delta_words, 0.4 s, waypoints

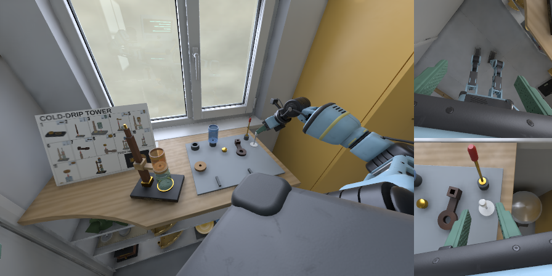R 287 390 608, -31 82 48, 84 0 55, 42. L -251 163 -3, 0 100 0, 67 0 74, 110. Base. Head -48 36. Camera 515, 0 59 81, 100 0 0

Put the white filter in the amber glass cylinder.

R left 7 down 19 away 10 ccw 1 close 6 L right 0 tipaway 0 B500500500
